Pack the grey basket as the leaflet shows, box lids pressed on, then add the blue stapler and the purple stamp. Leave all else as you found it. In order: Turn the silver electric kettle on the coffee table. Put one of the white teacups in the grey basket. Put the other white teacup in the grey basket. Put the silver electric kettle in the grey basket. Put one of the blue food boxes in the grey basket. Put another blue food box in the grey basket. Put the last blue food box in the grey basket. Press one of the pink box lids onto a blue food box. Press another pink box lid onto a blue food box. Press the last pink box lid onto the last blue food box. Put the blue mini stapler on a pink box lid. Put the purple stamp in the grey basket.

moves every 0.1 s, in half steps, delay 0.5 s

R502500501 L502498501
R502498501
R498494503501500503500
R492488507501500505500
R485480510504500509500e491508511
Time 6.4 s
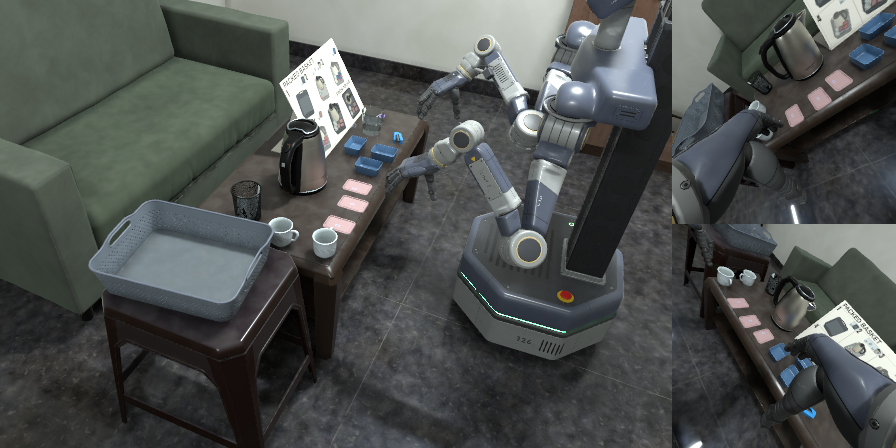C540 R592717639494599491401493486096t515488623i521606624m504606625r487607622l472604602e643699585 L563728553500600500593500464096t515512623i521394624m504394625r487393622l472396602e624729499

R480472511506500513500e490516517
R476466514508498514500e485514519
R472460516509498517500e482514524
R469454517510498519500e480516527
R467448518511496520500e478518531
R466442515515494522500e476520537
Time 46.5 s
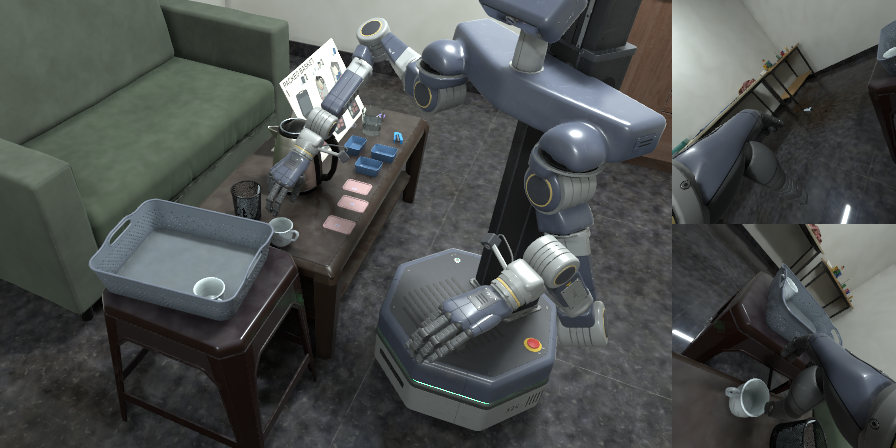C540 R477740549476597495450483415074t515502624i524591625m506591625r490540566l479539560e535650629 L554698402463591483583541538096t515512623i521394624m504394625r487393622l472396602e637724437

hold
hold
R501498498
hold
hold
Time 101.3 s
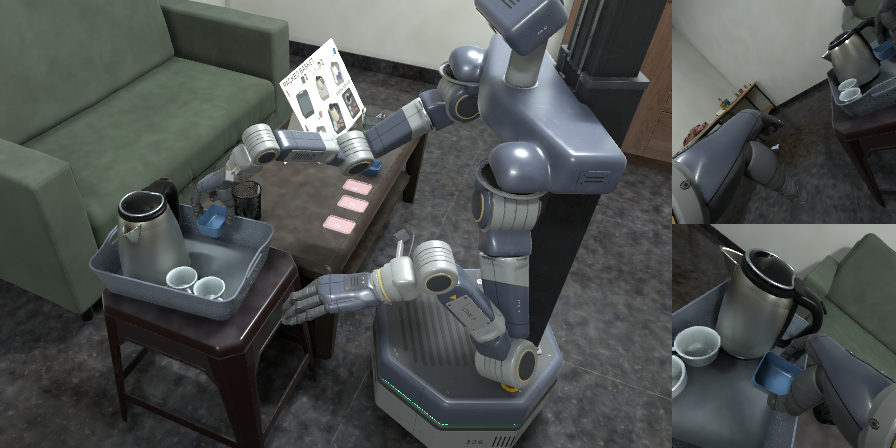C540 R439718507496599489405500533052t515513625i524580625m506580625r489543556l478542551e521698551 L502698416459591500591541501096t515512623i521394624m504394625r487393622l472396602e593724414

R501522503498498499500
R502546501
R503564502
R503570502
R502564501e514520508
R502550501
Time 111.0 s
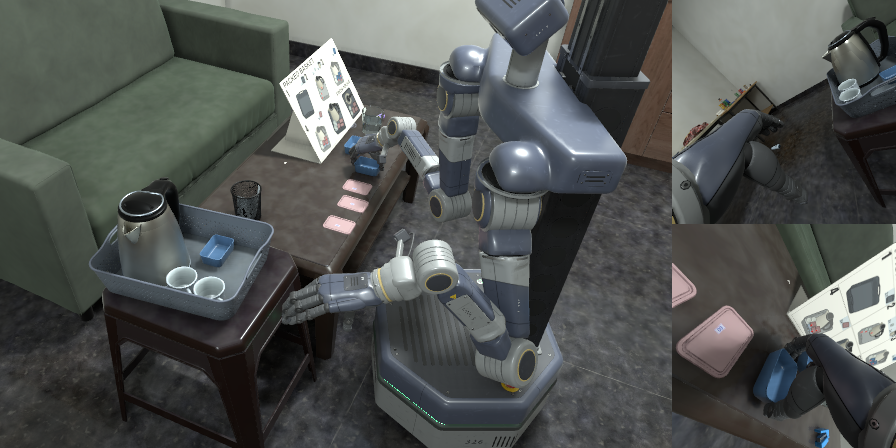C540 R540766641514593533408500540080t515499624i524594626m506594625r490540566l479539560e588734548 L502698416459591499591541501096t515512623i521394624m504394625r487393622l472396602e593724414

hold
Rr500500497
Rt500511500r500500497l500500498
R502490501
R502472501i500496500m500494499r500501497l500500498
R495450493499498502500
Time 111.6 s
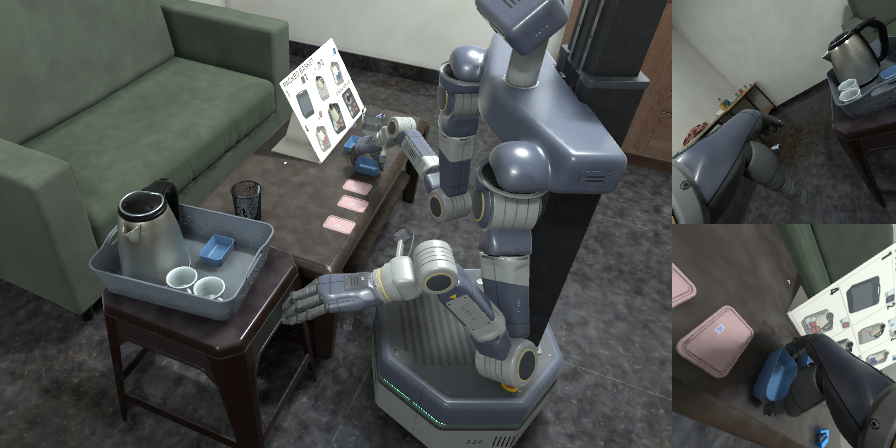C540 R540766641514593533408500540078t515500625i524593626m506593625r490540562l479540556e588734548 L502698416459591499591541501096t515512623i521394624m504394625r487393622l472396602e593724414

R483432481501494503500
R468426468500488507500t500511501r499501499l500501499
R453432454498482511500
R440442447497476512500
R430450448496472514500r500501499l500501499
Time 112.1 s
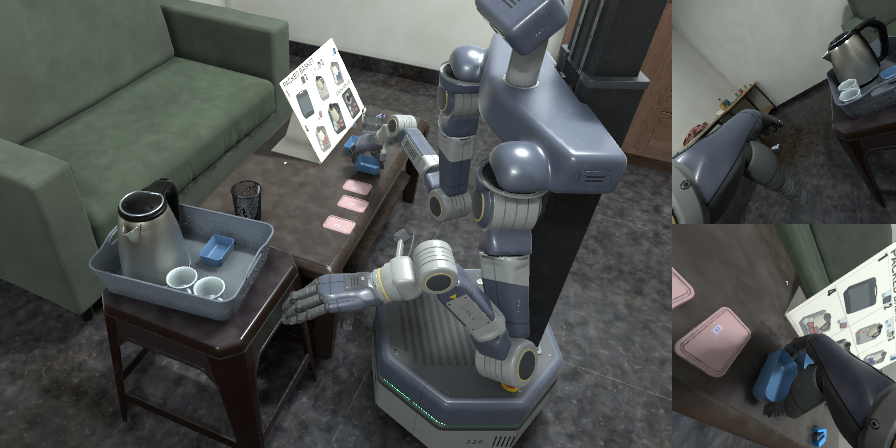C540 R540761641514593533408500540077t515500624i524592626m506592625r490541558l479540553e588734550 L502698416459591499591541501096t515512623i521394624m504394625r487393622l472396602e593724414

R427458451495468516500
R424462452494468518500
R422464451493468519500
R420468451493470517500e496500544
R420470451492470514500
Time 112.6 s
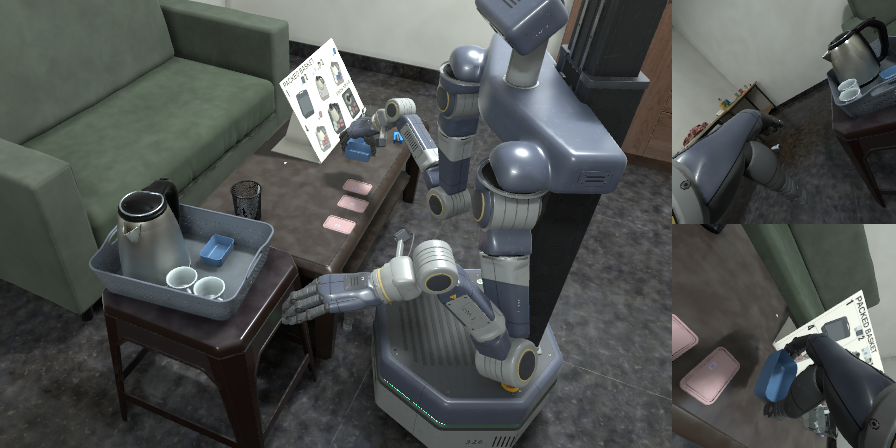C540 R527743629500594534403492524077t515500624i524592626m507593625r490542557l478541552e588734553 L502698416459591499591541501096t515512623i521394624m504394625r487393622l472396602e593724414

R422472451493470512500
R421472445494468510500
R421472441496468507500
R426474436497470505500
R433474429498470503500
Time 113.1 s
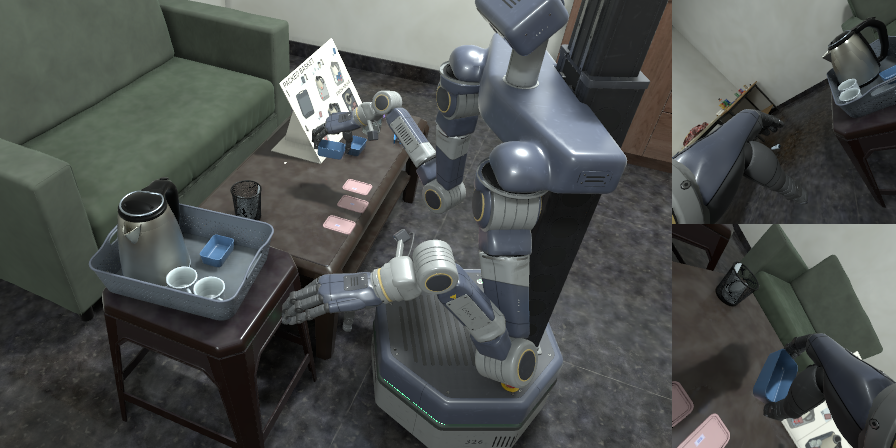C540 R504733615477594525403477495077t515500624i524592626m507593625r490542556l478542551e586734565 L502698416459591500591541501096t515512623i521394624m504394625r487393622l472396602e593724414

R441476422498468503500
R448476417500468504500
R458478413501470503500
R466480407501470503500
R475480403502470504500e468484516
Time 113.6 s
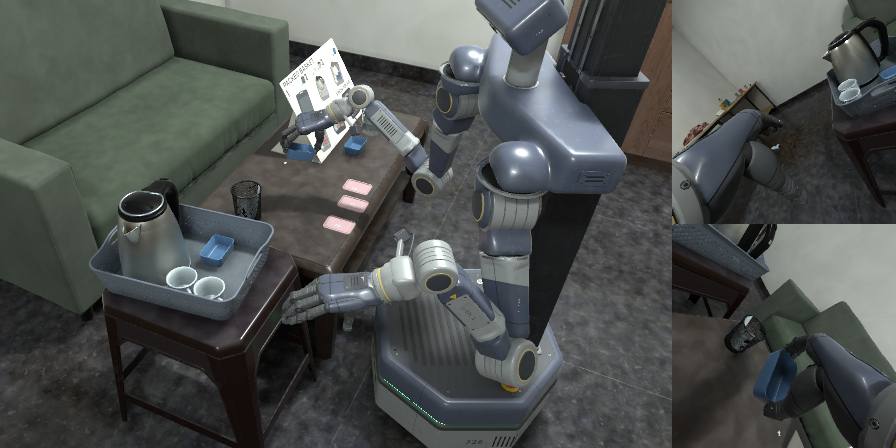C540 R482726598465593512410471468077t515500624i524592626m507593625r490542556l478542551e577730579 L502698416459591499591541501096t515512623i521394624m504394625r487393622l472396602e593724414

R481482401506472501500
R486484400509474501500
R490484397513474498500
R490484397515474497500
R493488397516474496500
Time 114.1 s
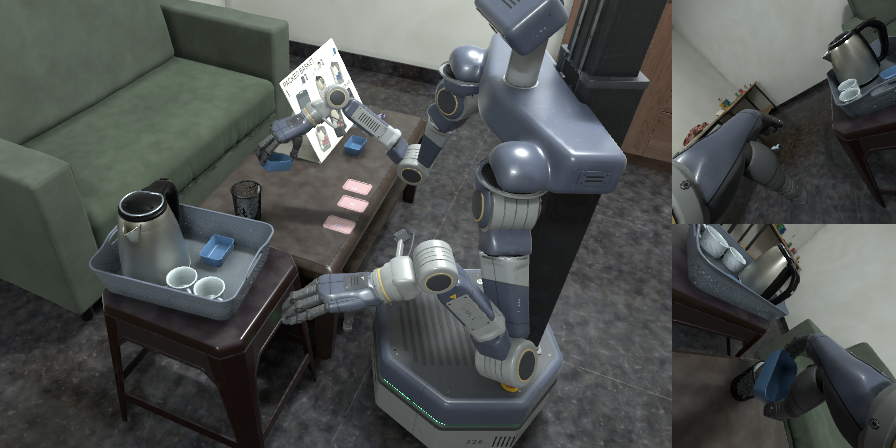C540 R469720572462592501424469442077t515500624i524592626m507593625r490542556l478542551e566726586 L502698416459591499591541501096t515512623i521394624m504394625r487393622l472396602e593724414

R493490397516476496500
R491488396518476497500
R488490396518474497500e424452479
R483494398515476497500e426450471
R478498402513480498500
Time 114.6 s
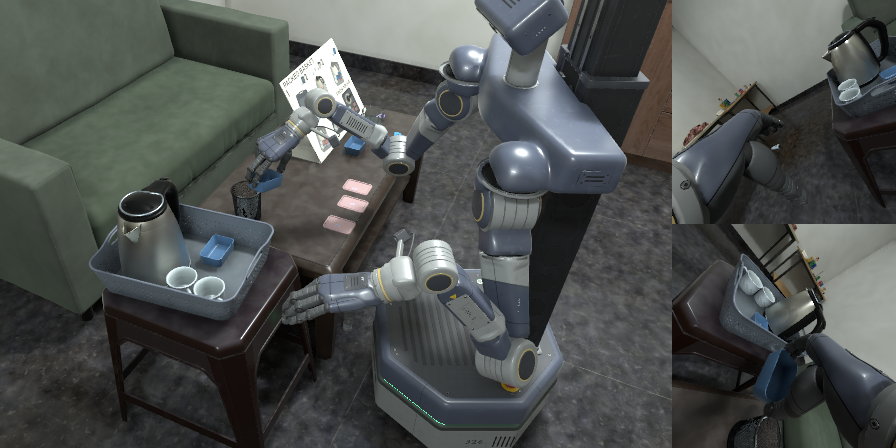C540 R465716544463593503441479422077t515500624i524592626m507593625r490542556l478542551e551719586 L502698416459591499591541501096t515512623i521394624m504394625r487393622l472396602e593724415

R472502408508484498500
R473508427505488499500
R478516450503494499500
R487516474
R496508491
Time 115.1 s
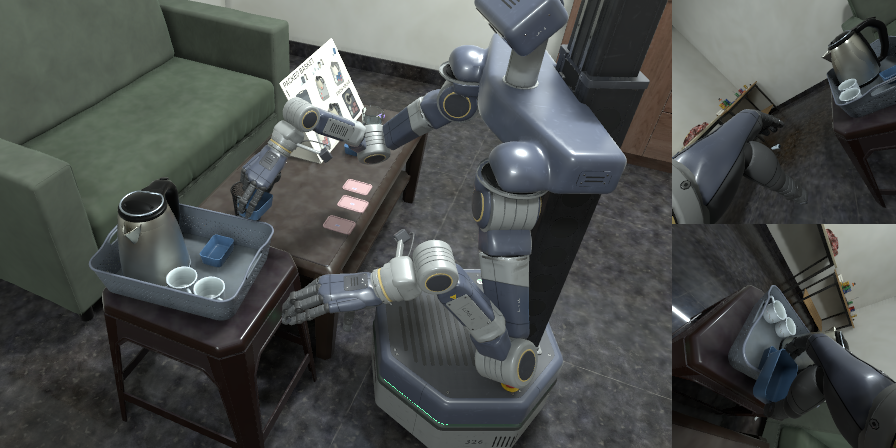C540 R461714515466593510461496408077t515500624i524592626m507593625r490542556l478542551e531706579 L502698416459591499591541501096t515512623i521394624m504394625r487393622l472396602e593724414

hold
hold
hold
hold
R501520503
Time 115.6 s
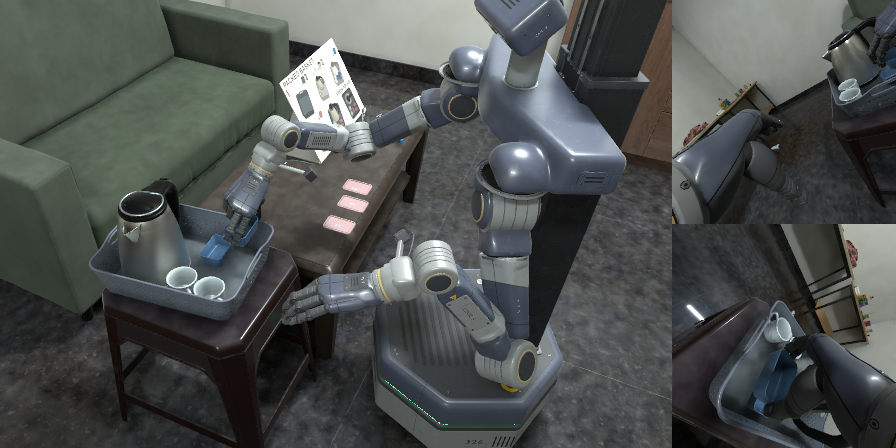C540 R455718500466593512467501406077t515500624i524592626m507593625r490542556l478542551e525702570 L502698416459591500591541501096t515512623i521394624m504394625r487393622l472396602e593724414

R502546504
R502564504500502500500
R502570504
R502562501
R502548501
R502536501
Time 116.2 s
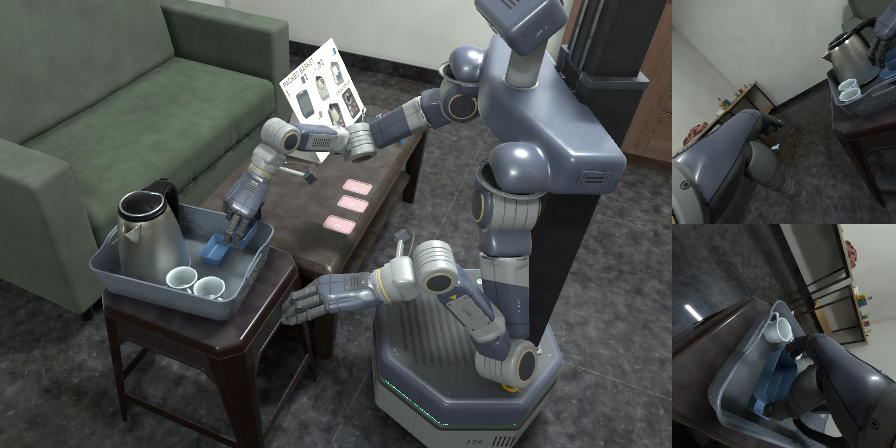C540 R455721500466593512467500405077t515500624i524592626m507593625r490542556l478542551e527705570 L502698416459591500591541501096t515512623i521394624m504394625r487393622l472396602e593724414

R502526501
R502514501
hold
hold
hold
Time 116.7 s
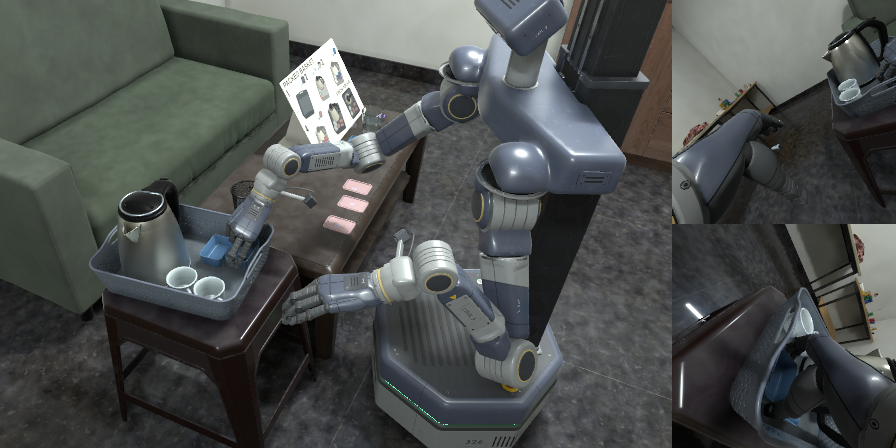C540 R456738500467593512466500406077t515500624i524592626m507593625r490542556l478542551e533711570 L502698416459591500591541501096t515512623i521394624m504394625r487393622l472396602e593724414

Rt500506500i500498500m500497500
Rt500501500i500500501m500500501
Rt500498500i500502500m500501500
Rt500497500i500503500m500503500
Rt500496501i500504500m500504500
Rt500497500
Rt500499500i500502500m500503500r500500503l500498504
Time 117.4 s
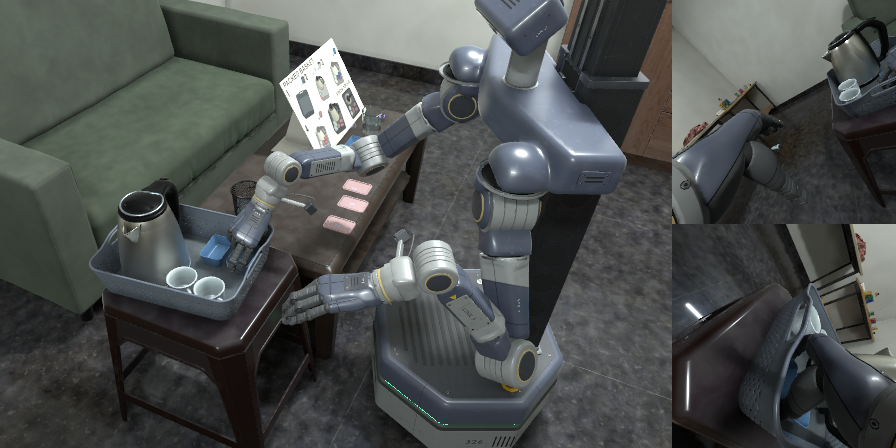C540 R456740500466593512466500406079t515500624i524593625m506593625r490542556l478542551e533712570 L502698416459591500591541501096t515512623i521394624m504394625r487393622l472396602e593724414

Rr500499504l500499503
Rr500498507l501498506
Rr500500504
Rr500500504l500500503
Rr500500502l500500502
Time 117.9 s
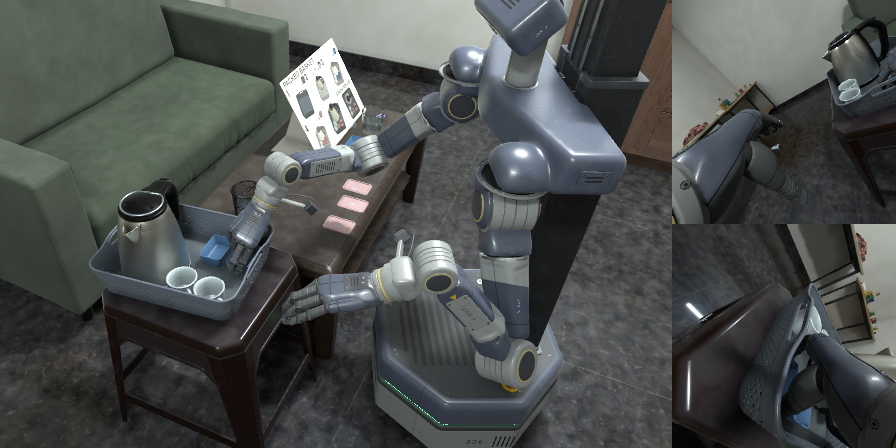C540 R456741500466593512467500406088t515495625i524598626m506597625r490542556l478541551e533712570 L502698416459591500591541501096t515512623i521394624m504394625r487393622l472396602e593724414

Rr500500502l500500502
R503484499r500500502
R504460493r500500502e485482503
R510436494r500499501
R518418506498504499500r500499501
R525422533496510500500
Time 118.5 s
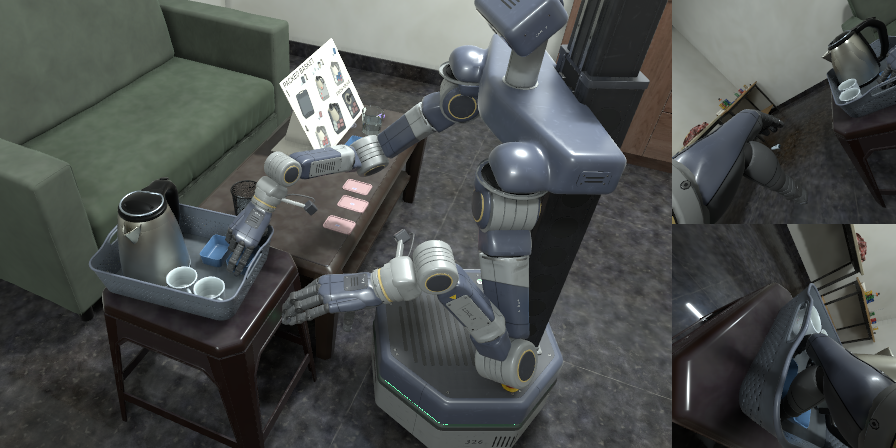C540 R456741500466593512467500406088t515495624i524598626m506598625r490541564l478540558e533712570 L502698416459591500591541501096t515512623i521394624m504394625r487393622l472396602e593724414

R530442568491518499500
R527464585488526497500
R521480584486532496500
R516488576485534498500
R514492572484532500500e546528524
